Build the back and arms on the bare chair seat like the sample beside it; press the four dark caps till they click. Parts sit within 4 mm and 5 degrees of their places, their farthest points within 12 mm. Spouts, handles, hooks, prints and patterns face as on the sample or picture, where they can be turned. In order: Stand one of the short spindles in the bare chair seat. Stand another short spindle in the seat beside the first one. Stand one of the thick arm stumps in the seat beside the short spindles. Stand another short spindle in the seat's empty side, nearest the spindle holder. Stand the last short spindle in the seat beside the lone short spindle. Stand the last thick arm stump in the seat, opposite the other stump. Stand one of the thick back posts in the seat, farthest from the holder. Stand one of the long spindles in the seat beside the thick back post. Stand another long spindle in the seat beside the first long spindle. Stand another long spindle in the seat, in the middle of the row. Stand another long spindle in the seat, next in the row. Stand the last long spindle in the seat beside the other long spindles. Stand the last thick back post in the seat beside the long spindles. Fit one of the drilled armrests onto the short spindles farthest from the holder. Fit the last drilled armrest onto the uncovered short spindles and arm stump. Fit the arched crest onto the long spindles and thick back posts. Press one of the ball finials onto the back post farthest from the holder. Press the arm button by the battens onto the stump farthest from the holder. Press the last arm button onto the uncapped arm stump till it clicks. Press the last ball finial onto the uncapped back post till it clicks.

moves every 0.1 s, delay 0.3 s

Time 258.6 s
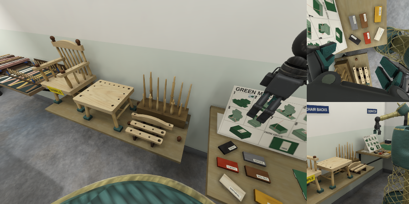C541 R598577320500600500423500436112e645496211 E541541

B500500504
B500500510
B500500516
B500500521
R499500501 B500500527
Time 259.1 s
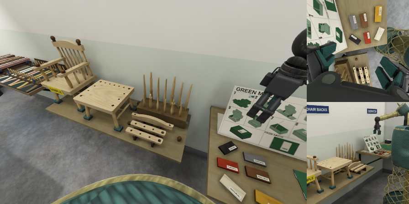C541 R598577320500600500423500436112e645496212 E541541

B500500532
B500500537
R499499501 B500500543
B500500548
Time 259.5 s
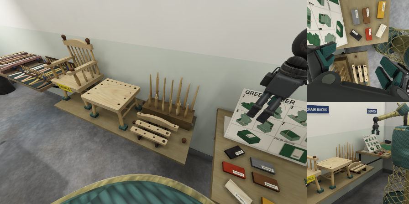C541 R598577321500600500423500436112e645496214 E541541

R499500501 B500500552
B500500557
B500500561
B500500564
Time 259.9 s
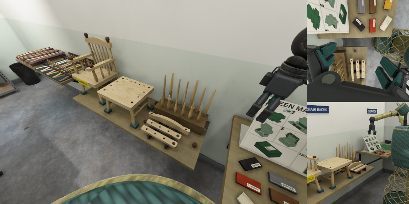C541 R598576321500600500423500436112e645496215 E541541

B500500568
B500500571
B500500575
R499500501 B500500577
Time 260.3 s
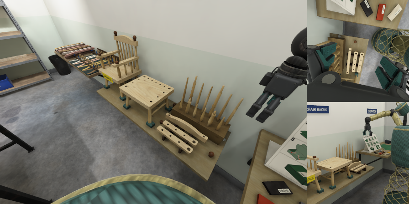C541 R598577321500600500423500436112e645496216 E541541

B500500579
B500500580
B500500583
B500500583
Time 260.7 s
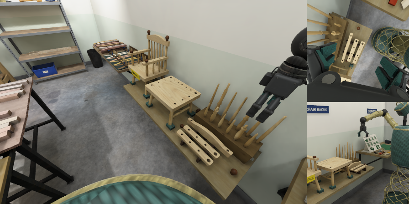C541 R598577321500600500423500436112e645496217 E541541

B500500584
B500500584
B500500583
B500500584
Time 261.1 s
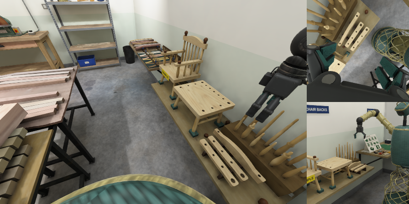C541 R598577321500600500423500436112e645496217 E541541

B500500583
B500500581
B500500579
B500500577
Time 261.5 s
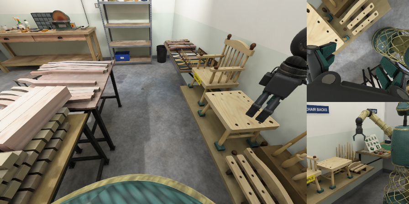C541 R598577321500600500423500436112e645496217 E541541

B500500575
B500500572
B500500569
B500500564
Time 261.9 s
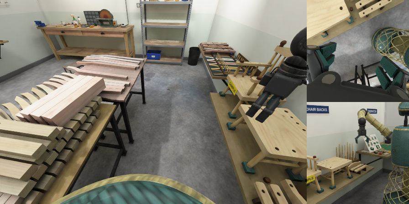C541 R598577321500600500423500436112e645496216 E541541

B500500561
B500500557
B500500553
R500499499 B500500549
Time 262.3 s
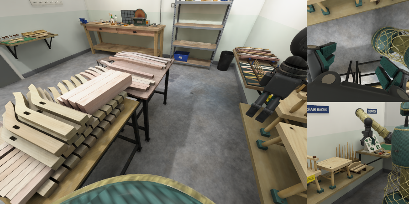C541 R598577321500600500423500436112e645496216 E541541

B500500544
R500500499 B500500538
B500500533
B500500528
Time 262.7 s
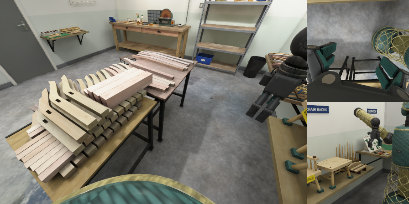C541 R598576321500600500423500436112e645495214 E541541

B500500522
B500500516
R501499499 B500500511
hold
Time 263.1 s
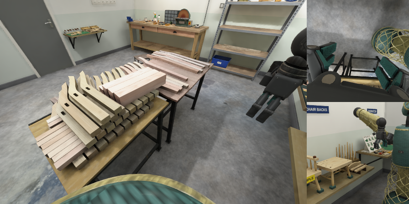C541 R598577321500600500423500436112e645496213 E541541

B503500501
B509500500
R500501501 B517500500
B525500500
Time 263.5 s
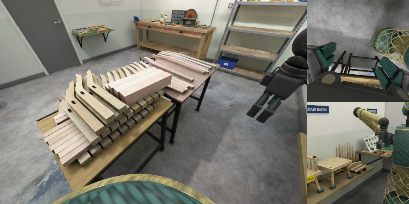C541 R599576320500600500423500436112e645496212 E541541

B533500500
B540500499
B546500499
B552500500
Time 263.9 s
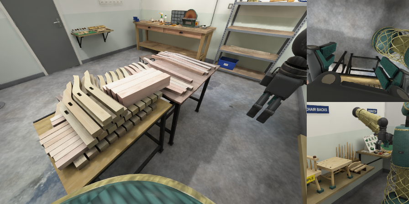C541 R599576320500600500423500436112e647496213 E541541

B558500500
B562500500
B565500500
B568500500
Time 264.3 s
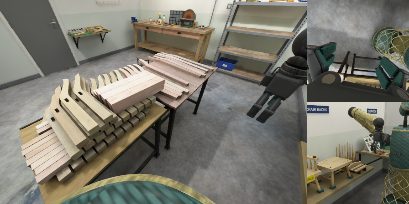C541 R599576320500600500423500436112e647496214 E541541

B570500500
B570500501
B569500501
B568500500
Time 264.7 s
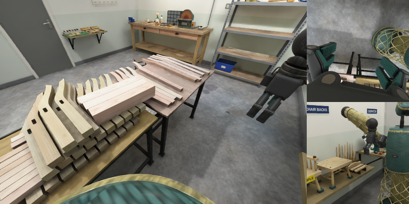C541 R599576320500600500423500436112e648496215 E541541

B565500500
B561500500
B557500500
B552500500
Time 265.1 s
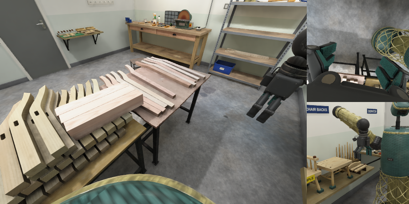C541 R598577320500600500423500436112e647496214 E541541

B546500500
B540500500
B532500500
B524500500
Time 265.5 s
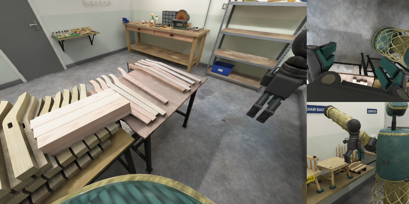C541 R598577320500600500423500436112e646496213 E541541

B517500500
B508500500
B502500498
B500500493
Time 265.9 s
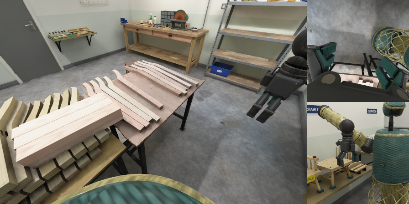C541 R598577320500600500423500436112e645496212 E541541

B500500485
B499500478
B499500471
R500499499 B500500464
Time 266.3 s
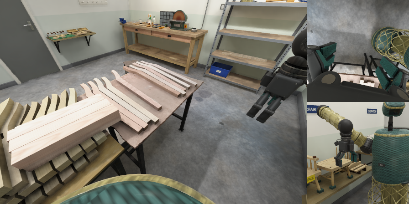C541 R598576320500600500423500436112e645496210 E541541

R500499499500501500500 B500500457
B500500451
R500500499 B500500445
B500500439
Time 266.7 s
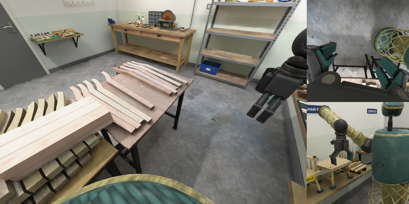C541 R599576320500600500423500436112e645496208 E541541

B500500435
B500500431
B500500427
B500500423
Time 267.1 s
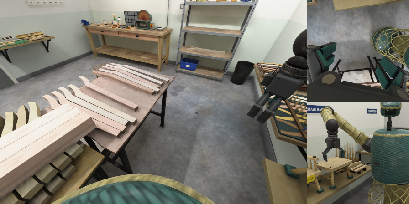C541 R599577320500600500422500437112e645496207 E541541

R500499499 B500500421
B500500420
B500500418
B500500418
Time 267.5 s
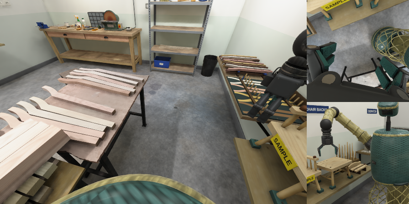C541 R599577320500600500422500437112e645496206 E541541

B500500418
B500500419
B500500421
B500500423
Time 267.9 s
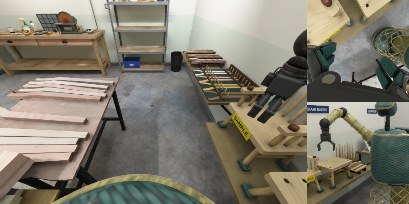C541 R599577320500600500422500437112e645496206 E541541

B500500426
B500500429
R499500501 B500500433
B500500438
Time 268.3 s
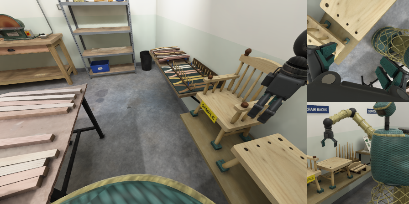C541 R599577320500600500422500437112e645496207 E541541

B500500443
B500500448
B500500454
B500500461
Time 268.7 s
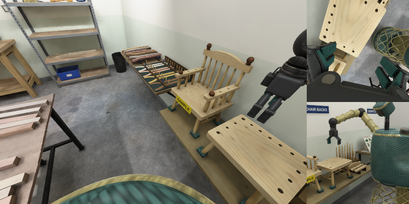C541 R599577320500600500422500437112e645496208 E541541

R499500501 B500500467
B500500474
R499500501 B500500482
R498500502 B500500489
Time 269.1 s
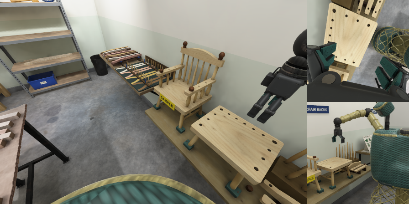C541 R599577320500600500422500437112e645496209 E541541

hold
hold
hold
hold
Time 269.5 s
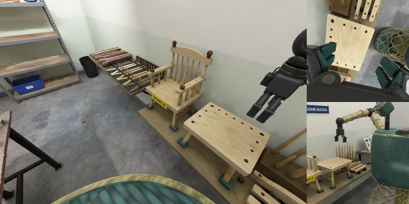C541 R598577321500600500422500437112e645496212 E541541

E497500
E482500
E455501
E421502
E391503
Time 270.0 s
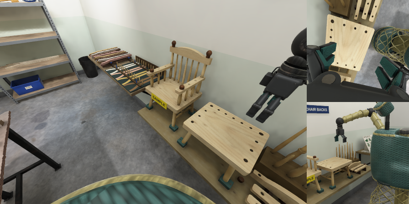C541 R598577321500600500423500436112e645496213 E540541

E369503
E358504
E360503
E374503
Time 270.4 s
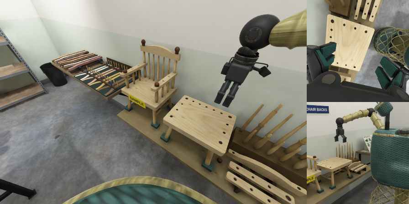C542 R558576349500600500449500414112e640495263 E520542

E400502
E434502
hold
hold
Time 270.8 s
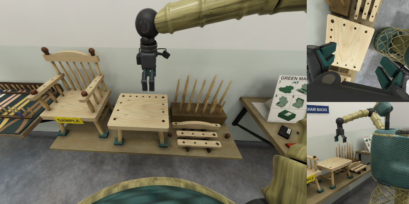C543 R479576360500600500506500400112e594495334 E486543

hold
hold
hold
hold
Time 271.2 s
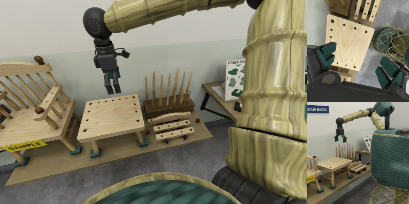C543 R456576354500600500523500403112e575495348 E476543

R501500501500500500460
R506502508500500500460
R514505516500500500460
R522510526500500500460
R528515534500500500460
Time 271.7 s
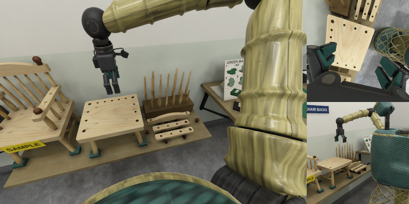C543 R457576356500600500523500403096e576496349 E476543

R531520536500500500471
R531522536
R530524536
R530525535
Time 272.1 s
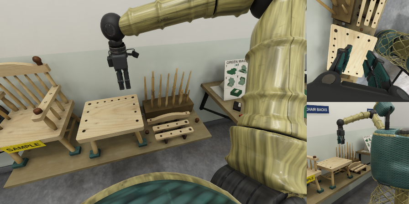C543 R469583369499600500523500403027e586503351 E476543

R530527534
R529528534
R528530533
R527532532
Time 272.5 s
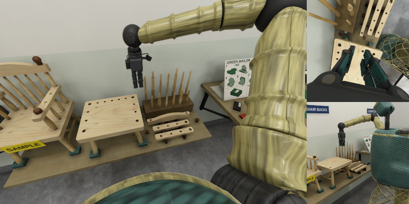C543 R482594385499600499523500403027e597513354 E476543

R525534530501499499500
R523537528
R519538523
R516539517
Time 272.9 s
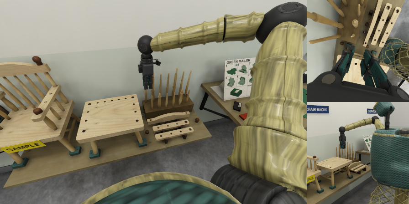C543 R494608400500600499524500403027e603522356 E476543

R509532510
R502522504
R499513500
R499506499
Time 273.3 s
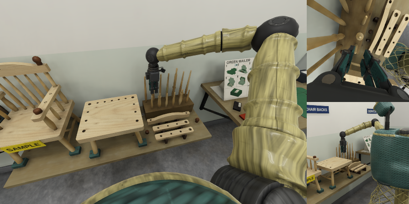C543 R501625408500600500524500403027e605530359 E476543

R500502499
hold
R499500499
hold
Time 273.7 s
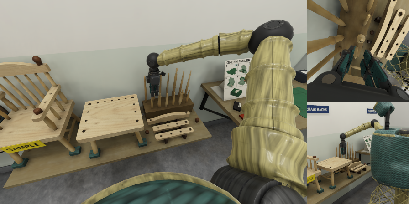C543 R501629408500600500524500403027e604531360 E476543

hold
hold
R499507502
R498514503
R499518502
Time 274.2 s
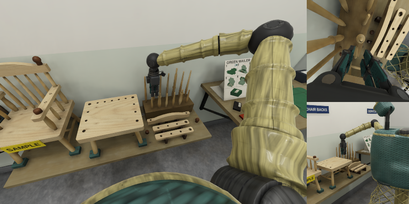C543 R501629408500600500524500403027e604531360 E476543

R500518501
R500514500
R499511499
R500506499
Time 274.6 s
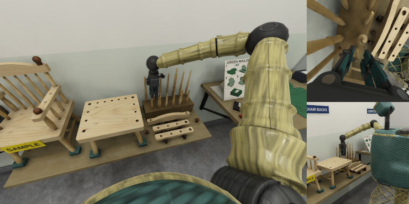C543 R501635409500600500524500403027e602534362 E476543

hold
hold
R499499500500500500473
hold
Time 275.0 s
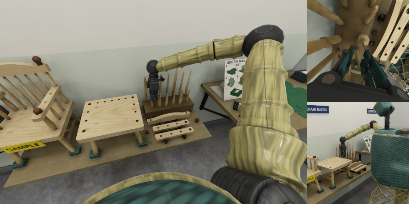C543 R501639409500600500524500403027e602535362 E476543

hold
R500500499
R500498499
R500489499
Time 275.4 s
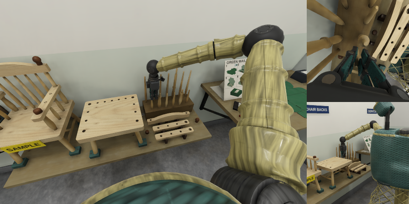C543 R501639409500600500524500403009e602535362 E476543

R499477500
R498465499
R496456498
R491451496
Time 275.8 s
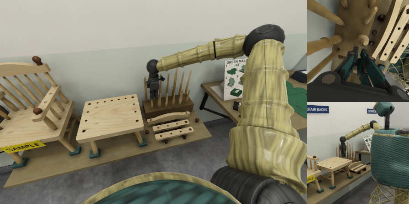C543 R501636409500600500524500403009e603533361 E476543

R485450494
R478453492
R473456490
R468460487
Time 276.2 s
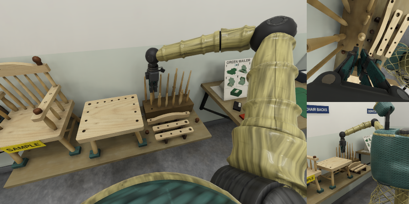C543 R498616408500600500524500403009e603525358 E476543

R464464485
R461468484
R458471483
R456475482
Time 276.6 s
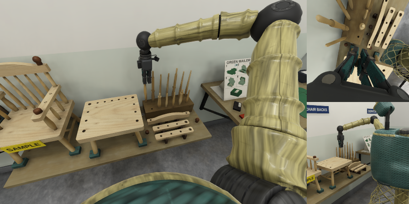C543 R486598403500600500524500403009e593515357 E476543

R454478482
R453481482
R452484481
R452487481500500501500
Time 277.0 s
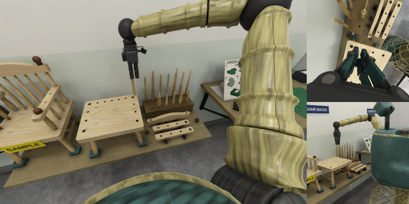C543 R467585395501600500524500403009e577507357 E476543

R452490481
R452493481
R451496481
R450500480
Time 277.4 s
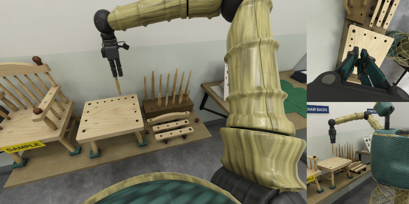C543 R446579387500600500524500403009e559502357 E476543

R451504480
R452509481
R454515482
R459523484
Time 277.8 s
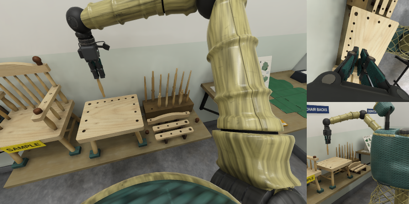C543 R424578378500600500524500403009e539501356 E476543

R468529487
R481528492
R493522497
R500513500
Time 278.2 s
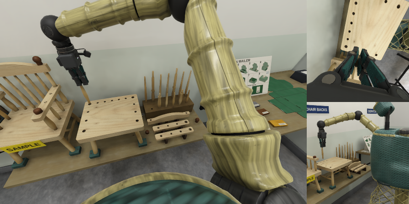C543 R405586370501600500524500403009e521506356 E476543

R501507500
hold
R500501500
hold
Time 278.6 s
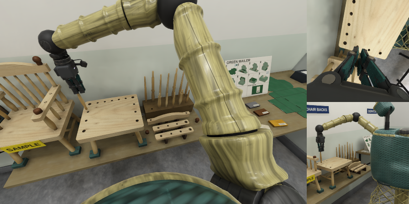C543 R402594369500600500524500403009e518509357 E476543

hold
R501503499
R502507498
R501509499
R500509500
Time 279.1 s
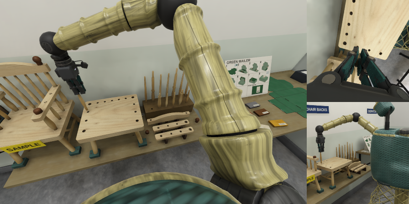C543 R402595369500600500524500403009e519509357 E476543

R500511499
R500513498
R500516499
R501523500500500499500
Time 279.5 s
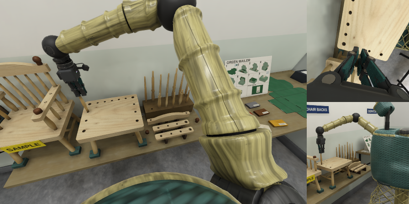C543 R402599369500600500524500403009e518510358 E476543

R500528501e493508502
R501529501
R501522500
hold
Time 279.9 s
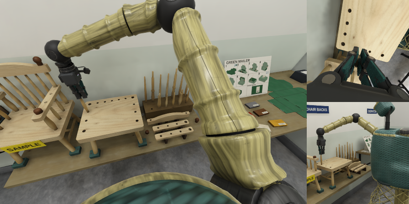C543 R402604369498600500524501403009e517512359 E476543

R501519501
hold
R501517500
R500510500
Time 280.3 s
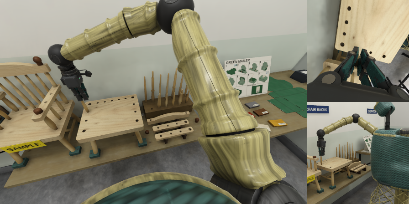C543 R402606369497600500524501403009e518512360 E476543

R500502500500500497518
R499501499
hold
hold
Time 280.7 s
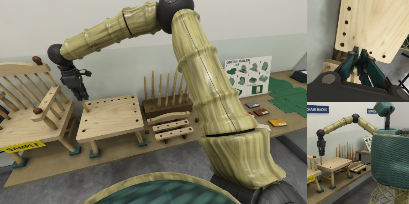C543 R402605369499600500524500403009e518512359 E476543

R501497500
R500488500
R500477500
R505465502
